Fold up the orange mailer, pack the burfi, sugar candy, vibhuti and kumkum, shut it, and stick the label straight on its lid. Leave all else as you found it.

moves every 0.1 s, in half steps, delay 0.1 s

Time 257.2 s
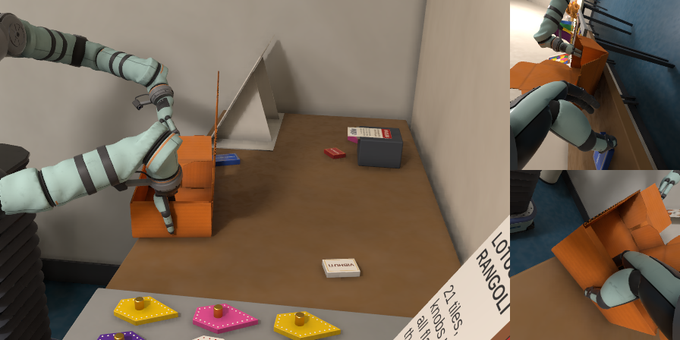C522 R462630500516597481493520598003t513537602i516553603m504554603e392595464 L453621605547588491493514599047t513491605i517431605m503430605e372576670

hold
L512486482494502499500
L522476469490504499500
L517472465488502500500
L507470465488500500500
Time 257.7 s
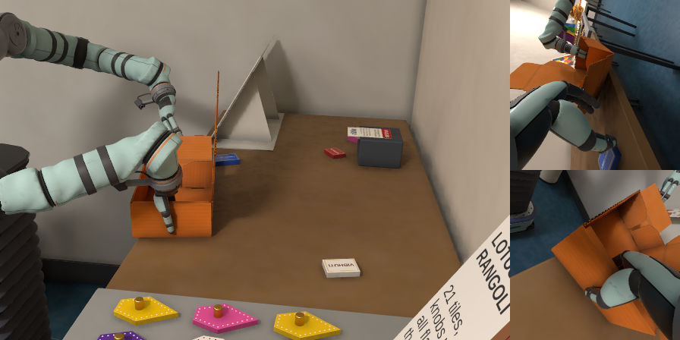C522 R462630500516597481493520598003t513537602i516553603m504554603e392595464 L455619602548587487494518598047t513491605i517431605m503430605e374578669

L501470464488500498500
L501472462488500500500
L503474453482502503500
L504478445474502504500
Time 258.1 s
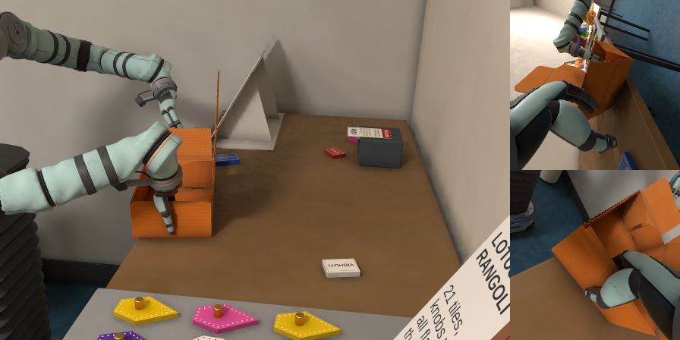C522 R462630500516597481493520598003t513537602i516553603m504554603e392595464 L456613594548585479494527596047t513491605i517431605m503430605e377579667

L504482441470504504500
L504482441471504506500
L505484437475506510500
L506488430479508511500
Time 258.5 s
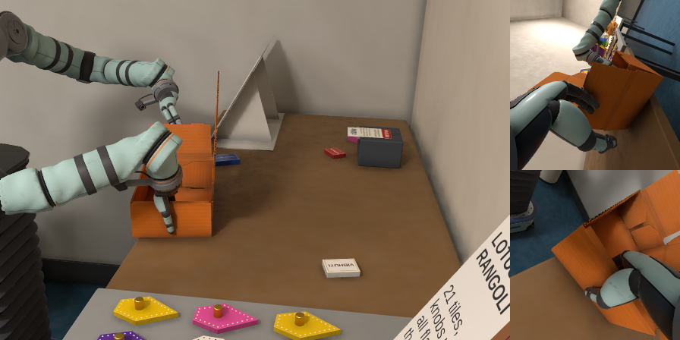C522 R462630500516597481493520598003t513537602i516553603m504554603e392595464 L457608581544581460495546589047t513491605i517431605m503431605e380587662

L506498428481506509500
L504510429482502505500
L503522433498500500500
L502528441516500500500
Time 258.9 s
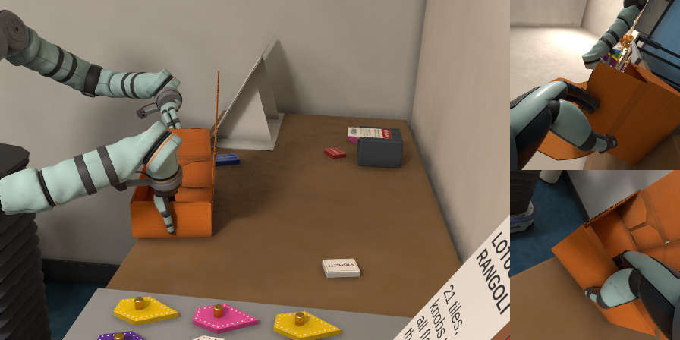C522 R462630500516597481493520598003t513537602i516553603m504554603e392596464 L458608565537576447496559581047t513491605i517432605m503430605e387595652

L502524459527502506500i501498500
L503516477534504509500
L502512486536504511500i501497500
L500512488536504513500
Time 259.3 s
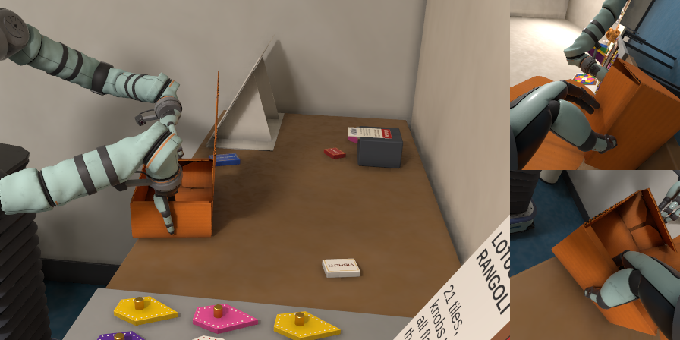C522 R462630500516597481493520598003t513537602i516553603m504554603e392595464 L458614557533586460495544590047t513491605i517432605m503430605e396590648

L501522492536502509500
L501534494535502505500
L500538500531500502500
L501536504524500501500
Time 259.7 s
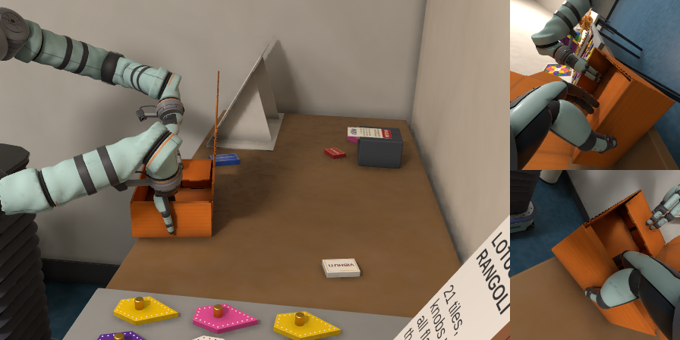C522 R462630500516597482493520598003t513537602i516553603m504554603e392596464 L458619556527595484495518598048t513491605i518429605m503430605e404582644

L501522504514500500500i501501500
Li500502500m500501500
Li500503500
L500500498
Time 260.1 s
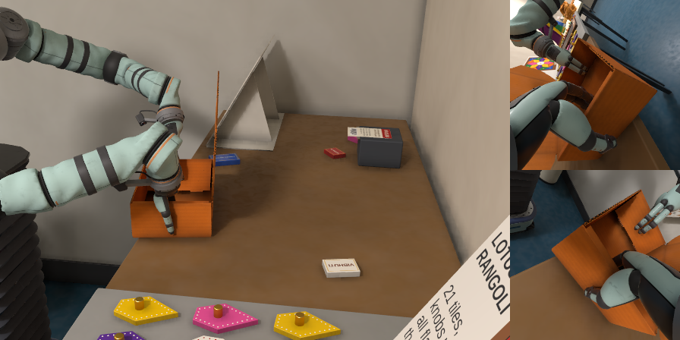C522 R462630500516597482493520598003t513538602i516553603m504554603e392596464 L458624557527596494495507600049t513491605i518428605m503430605e406582642

Lt500498500i500501500
L500502498t500495500m500500499
L500506500m500499500
L500508500t500496500m500499500
